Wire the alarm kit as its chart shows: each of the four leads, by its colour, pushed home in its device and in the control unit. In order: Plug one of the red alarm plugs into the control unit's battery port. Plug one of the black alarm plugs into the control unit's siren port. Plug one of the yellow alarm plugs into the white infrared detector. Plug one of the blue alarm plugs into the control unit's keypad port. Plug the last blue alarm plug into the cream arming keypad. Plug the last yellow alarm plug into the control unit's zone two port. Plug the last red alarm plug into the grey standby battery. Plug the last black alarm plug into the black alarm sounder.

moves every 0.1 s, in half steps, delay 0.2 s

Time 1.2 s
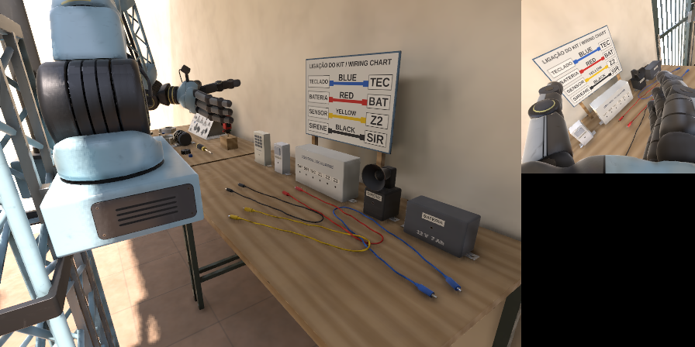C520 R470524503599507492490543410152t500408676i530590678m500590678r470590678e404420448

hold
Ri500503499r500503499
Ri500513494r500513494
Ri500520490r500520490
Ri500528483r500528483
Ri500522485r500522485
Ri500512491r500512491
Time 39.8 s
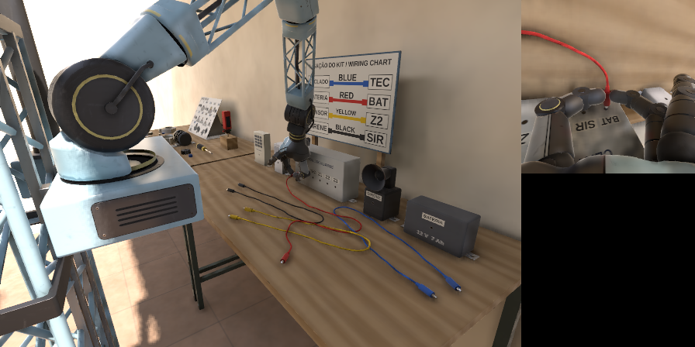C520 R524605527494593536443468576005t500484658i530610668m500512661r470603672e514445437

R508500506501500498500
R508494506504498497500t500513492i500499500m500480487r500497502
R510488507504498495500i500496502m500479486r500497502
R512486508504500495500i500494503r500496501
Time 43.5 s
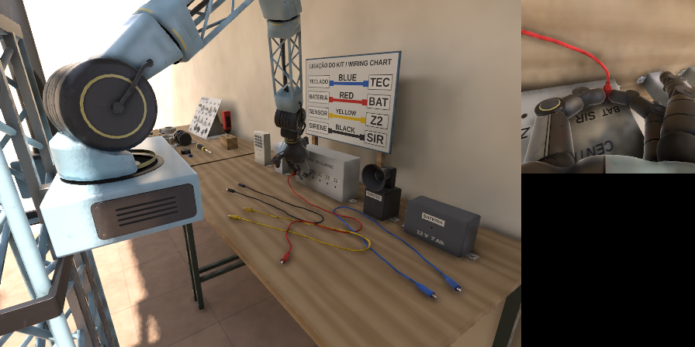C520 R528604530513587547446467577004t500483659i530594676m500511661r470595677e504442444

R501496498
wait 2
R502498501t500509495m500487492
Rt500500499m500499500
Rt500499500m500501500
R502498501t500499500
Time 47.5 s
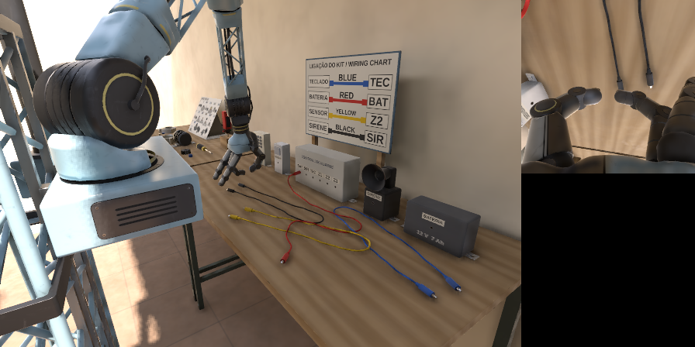C520 R477601528505599514415512449019t500478658i530625657m500520660r470625657e472433457

R482538505484482506500
R493534501489494504500
R500520500
hold
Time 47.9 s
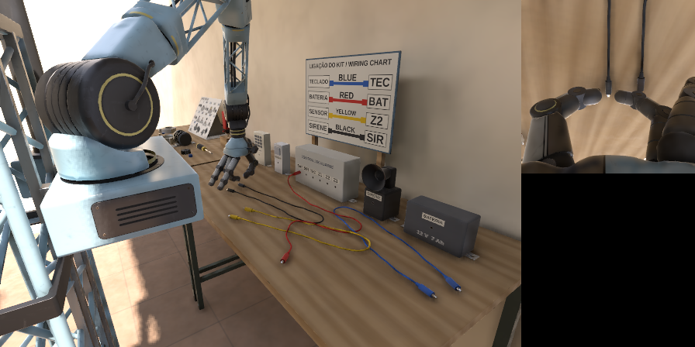C520 R472608528501600501426501433019t500478658i530625657m500520660r470625657e480443461

hold
hold
hold
R505500494499498502500
R508502488496496503500
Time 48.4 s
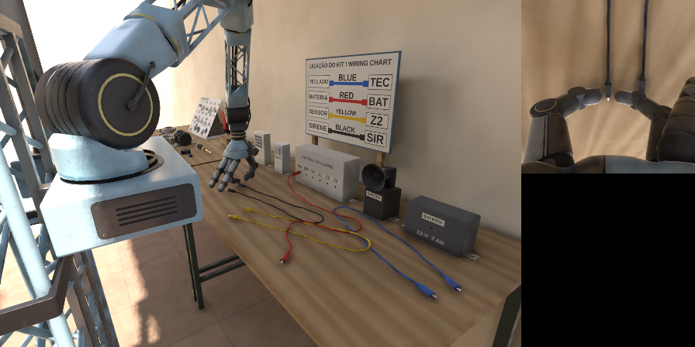C520 R472610528500600500426500433019t500478658i530625657m500520660r470625657e481445463

R511504486496494505500
R511506487497494505500
R508514493498496504500
R504524495
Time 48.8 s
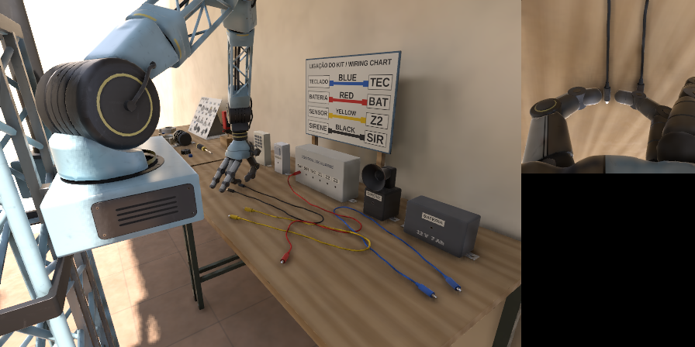C520 R473611526499600498427498431019t500478658i530625657m500520660r470625657e484446462

R500526500
R498520499t500502500m500499500
R500510500t500505500m500495500
R500506500
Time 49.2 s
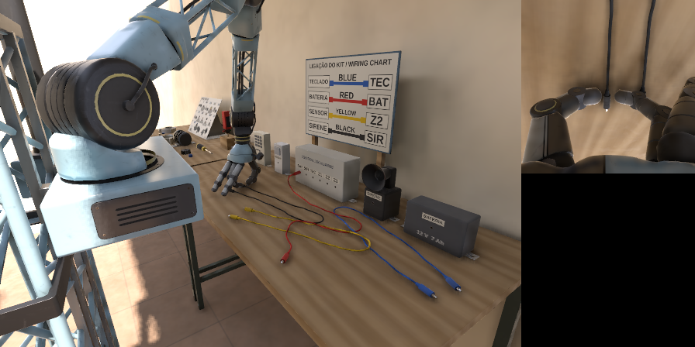C520 R474615525497600497429496430019t500478658i530625657m500520660r470625657e487450463

R498506499t500504500m500495500
Rt500503500m500495500
R499506497m500495500
R499506497t500503501m500495500
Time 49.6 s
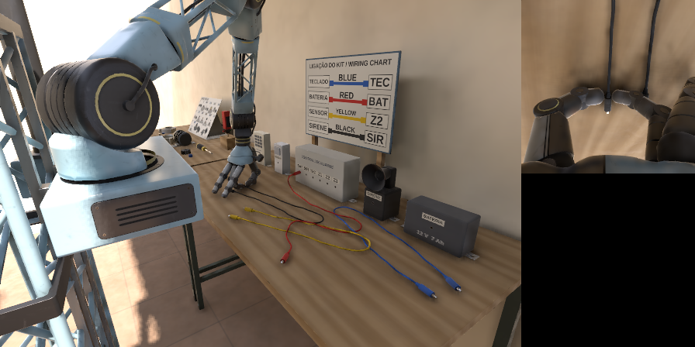C520 R474616526497600497429496430010t500482657i530625657m500516660r470625657e487450463

R499506497t500498501m500499500
Rt500503498i500498501m500492495r500497503
Rt500508495i500495505m500484490r500493506
Rt500513493i500491507m500479486r500493506
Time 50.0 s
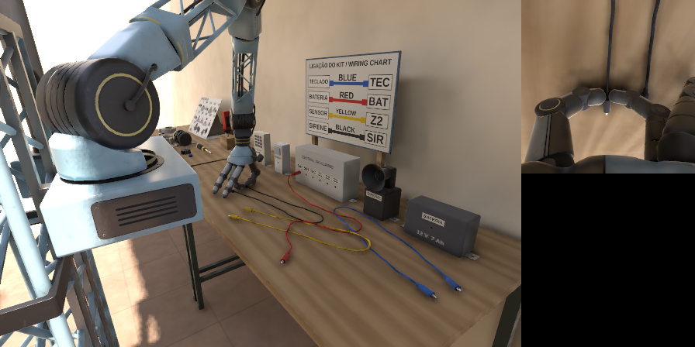C520 R474616526497600498429496430004t500484657i530625657m500511660r470625657e487450463

Rt500513494i500492507m500481488r500492506
R499500497t500511495i500492506m500485491r500492506
R500486500t500510496i500492506m500485492r500492506
R502470501501502498500t500511495i500492505m500484491r500492505
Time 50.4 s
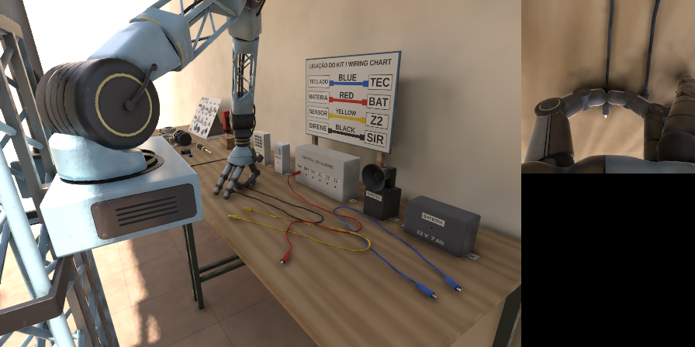C520 R474616525497600497429496430000t500486656i530616664m500507657r470618663e487451463

R508456497506510496500i500495503m500482489r500493505
R515452492513520495500t500512493i500497502m500481488r500494503
R526454488519532493500t500513493i500495503r500494503
R533460487523540493500t500514492m500480487r500496502
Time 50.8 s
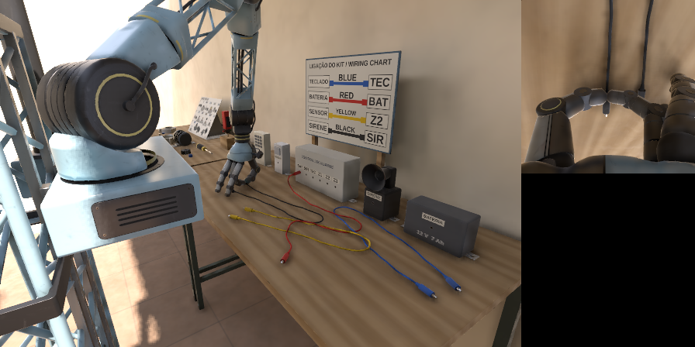C520 R475611525498600499427498432000t500486657i530608670m500508659r470608669e486446461

R536466486527544495500m500479486r500494503
R536470484527544495500t500514491i500497502m500478485r500494503
R539472483526546497500t500515491i500496502m500477484r500494503
R538476485524548501500
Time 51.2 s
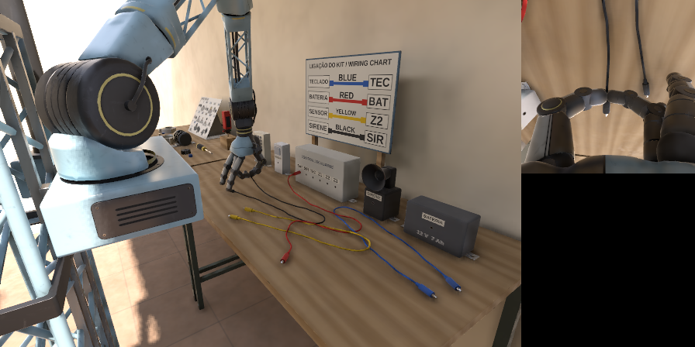C520 R481603523504599514412510454000t500487657i530603673m500508659r470602673e477434455

R541480484520548505500r500497501
R544486483516548508500i500498501m500476484
R545492484512550508500
R541498484508550511500
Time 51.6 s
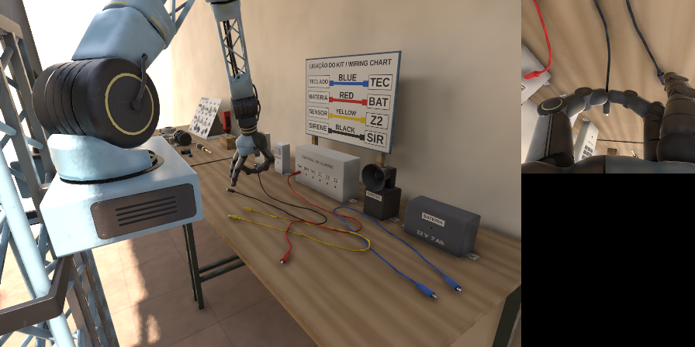C520 R489598521510595528402514488000t500487658i530599675m500508660r470597675e468427453

R540502486506550516500
R545504484506548520500
R544508483505546522500
R540510486504542524500
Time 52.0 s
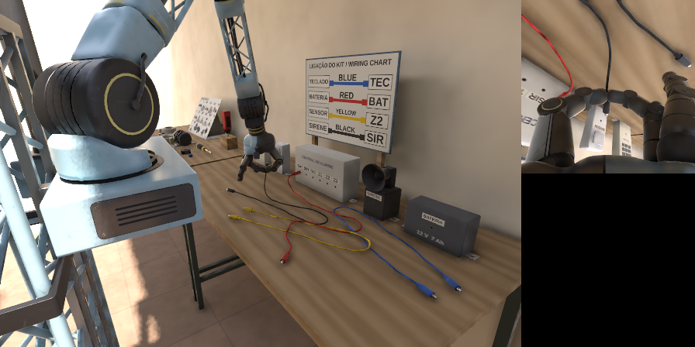C520 R498597518513594531403505524000t500487658i530598675m500508660r470595676e470426451

R537514487502540528500e598522458
R539516488501538529500e602526454
R539518488500538533500e604534450
R539518488499538535500e606540446
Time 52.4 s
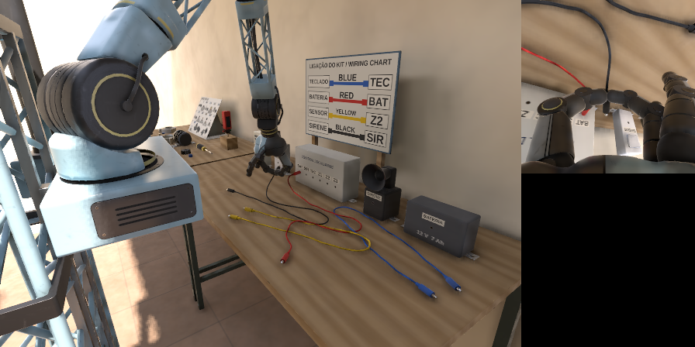C520 R506599515507595530416489553000t500487658i530598675m500507660r470595676e486429445

R542520491500536533500e599544450
R546520496499532530500e586546459
R542518505499520521500e561542474
R535514510499510511500e537532489
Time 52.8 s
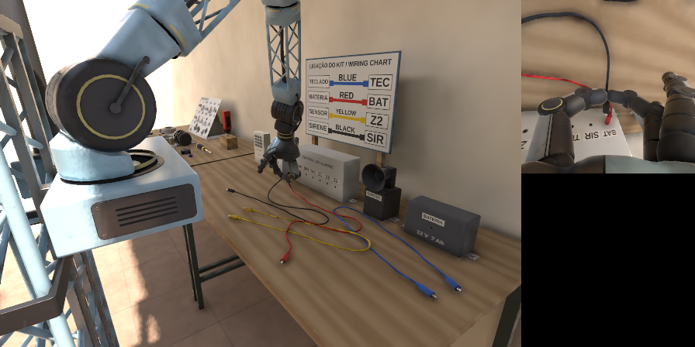C520 R514603512493595529438473574000t500487658i530598675m500507660r470595676e506436436

R522506510e516518499
R508500506502500501500e506506501
Re502502501
R500500500
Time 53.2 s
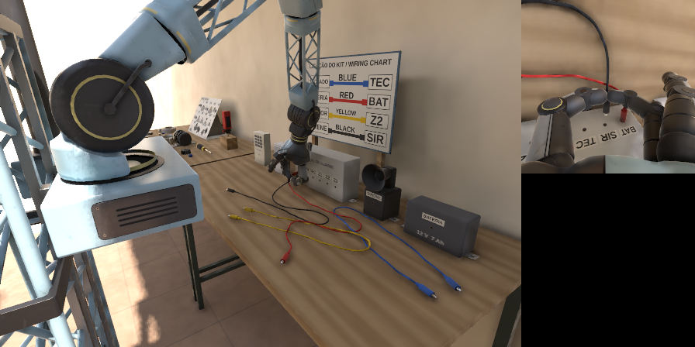C520 R521606514486595529449468580000t500487658i530598675m500507660r470595676e514443433

hold
R509498504
R523494511
R527496513
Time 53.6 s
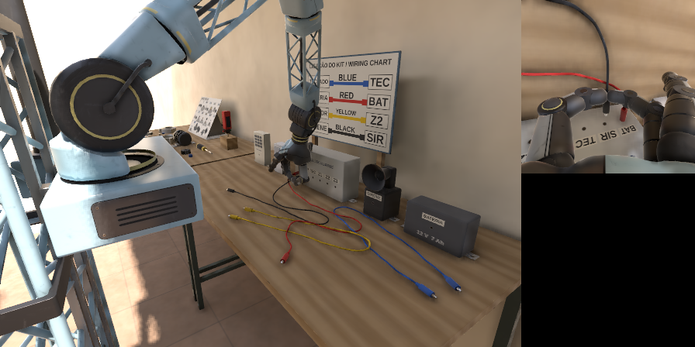C520 R521606514486594530449467579000t500487658i530598675m500507660r470595676e514443433

R522502510
R514506509t500516490i500499500m500476483r500499501
R510504507
R508502506
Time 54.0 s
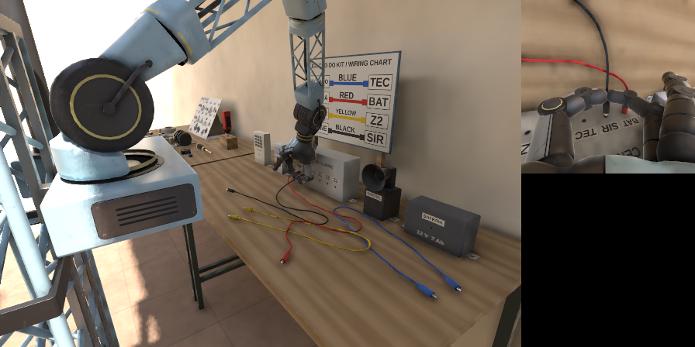C520 R526606517486594530449467579000t500487658i530598675m500507660r470595676e516444433

R507498503i500498501
R507494503501498498500
R507488503502494496500
R509484504503494495500
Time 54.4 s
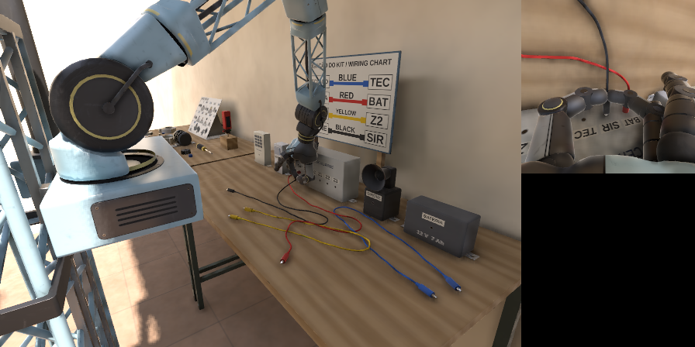C520 R527606517486594530449467579000t500487658i530596676m500508660r470594677e516446433

R511484505504494497500
R513488506504496497500
R517492506t500517489m500475482
R518492509
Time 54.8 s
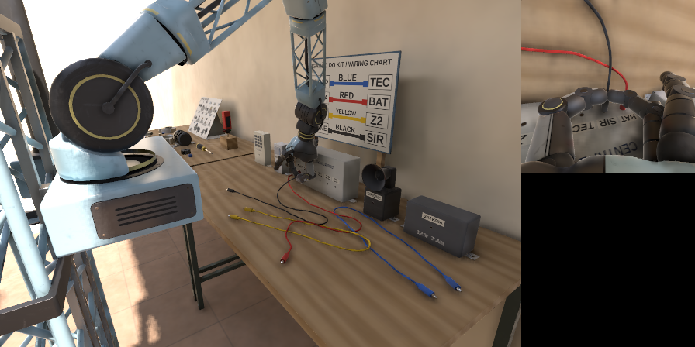C520 R527604518486594530445467577000t500487659i530595676m500507661r470594677e516444432

R518494509
R516494508
hold
hold
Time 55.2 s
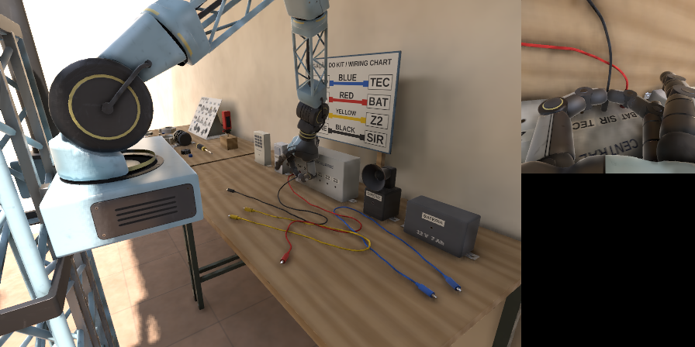C520 R528604518486594531444467576000t500487659i530595676m500507661r470594677e517445432

R507496503
R498496499
R499498497
R499498497
hold
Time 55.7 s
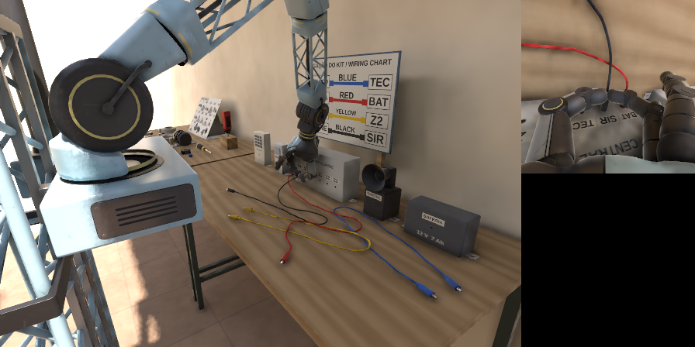C520 R528604518487594531444467576000t500487659i530595676m500507661r470594677e517445432

hold
R500496500t500515489i500502498m500477483r500503498
Rt500506494i500514492m500490491r500515492
R502498501t500495498i500522487m500507497r500522487
Rt500491499i500521487m500513499r500526482
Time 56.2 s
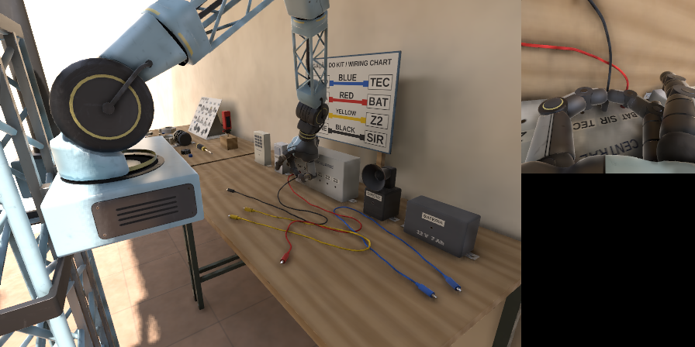C520 R528604518487594531444467576000t500487659i530595676m500507661r470595676e517445432

Rt500490499i500515489m500514500r500517487
Rt500490501i500511491m500509502r500510492
Rt500493500
R497498496t500499500i500504497m500500501
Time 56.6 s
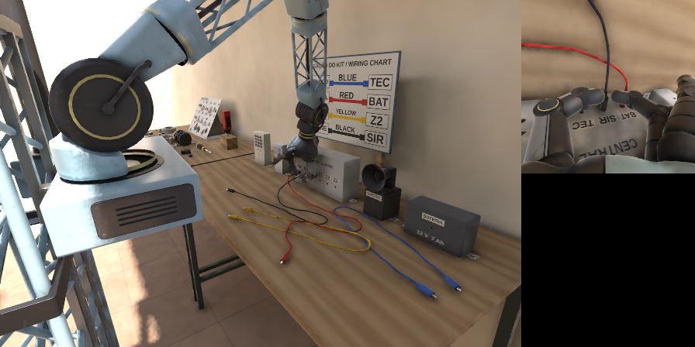C520 R528604518487594531444467576013t500481658i530618663m500518659r470620660e516444432

R490490489m500499500
R482482482
R473478474500496496500t500502501
R465476466500488491500
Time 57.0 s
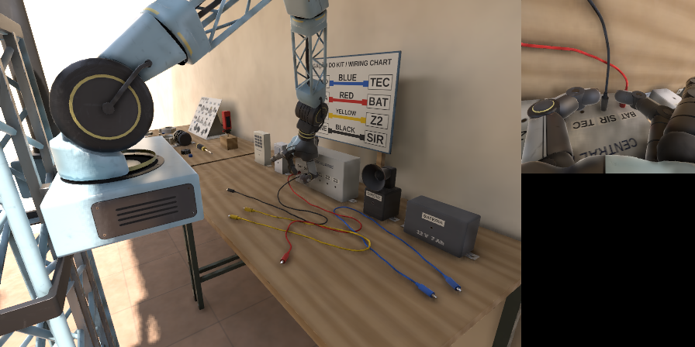C520 R528603517488594531444467576021t500476657i530625656m500521660r470624657e516443431

R459480460500478482500t500501500
R456484457499470475500
R453490455499462471500
R452492457498460468500
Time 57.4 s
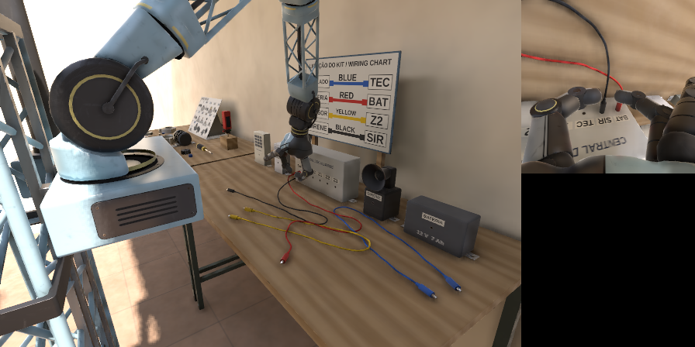C520 R522599511491595531436471571019t500478658i530625657m500520660r470624657e511436429

R456496457495460469500
R458496462494462471500
R459496460493460472500
R456496457492456474500
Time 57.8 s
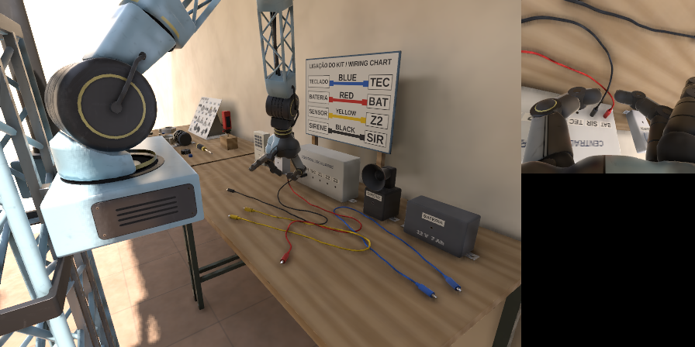C520 R513597502504596529415488551019t500478658i530625657m500520660r470624657e496426434

R454498453490452475500
R452500452489450477500
R452500452490450480500e428484521
R451500450490450484500e444486511
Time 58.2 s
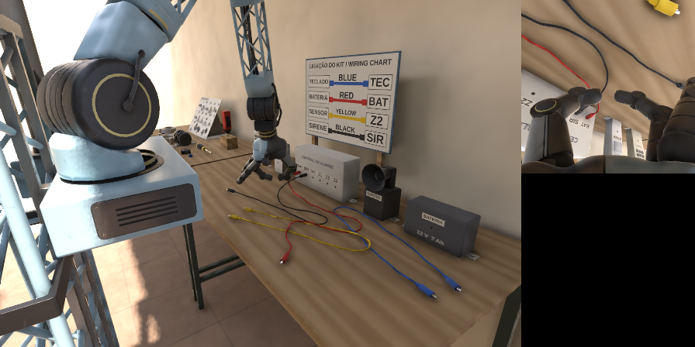C520 R504597493512595528403506522019t500478658i530625657m500520660r470624657e478421440

R454500449488448488500
R453504451486448489500
R452506452484448492500
R452508452483448494500
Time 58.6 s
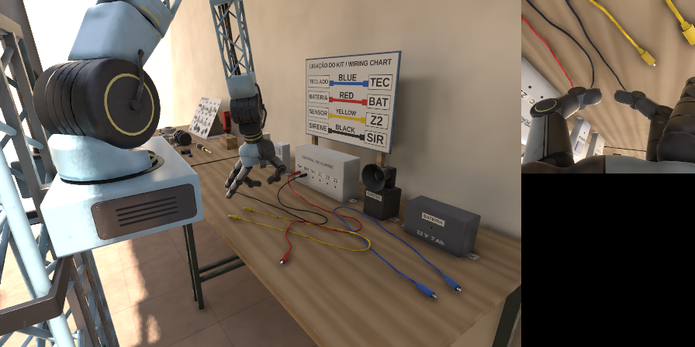C520 R494597483514596526403518484019t500478658i530625657m500520660r470624657e466418443

R455510452482448496500
R454514453480448499500
R454516453479450501500
R457518455479450503500
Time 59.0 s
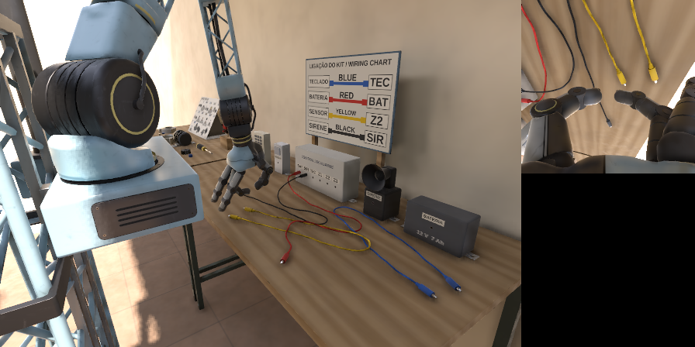C520 R484598473510597520417519447019t500478658i530625657m500520660r470624657e459417445

R458524458480454506500
R465532463481460507500
R476536475484472506500
R487538489488486506500
